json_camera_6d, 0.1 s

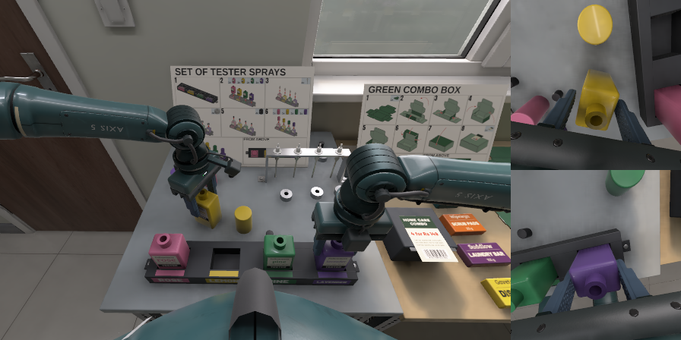R 156 154 437, 0 72 69, 100 1 -1, 57. L -123 74 533, 0 71 70, -46 63 -63, 59. Base. Head 0 45. Camera 504, 0 -71 -70
{"right": {"position": [0.156, 0.154, 0.437], "rotation": [0.008, -0.695, 0.719, 1.000, 0.005, -0.006], "gripper": 0.057}, "left": {"position": [-0.123, 0.074, 0.533], "rotation": [0.888, 0.322, -0.327, -0.459, 0.626, -0.631], "gripper": 0.059}, "base": [0.000, 0.000, 0.000], "head": [-0.001, 0.777]}

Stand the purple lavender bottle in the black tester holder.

{"right": {"position": [0.156, 0.157, 0.440], "rotation": [0.008, -0.697, 0.717, 1.000, 0.006, -0.006], "gripper": 0.052}, "left": {"position": [-0.123, 0.074, 0.533], "rotation": [0.888, 0.322, -0.327, -0.459, 0.627, -0.630], "gripper": 0.059}, "base": [0.000, 0.000, 0.000], "head": [-0.001, 0.777]}
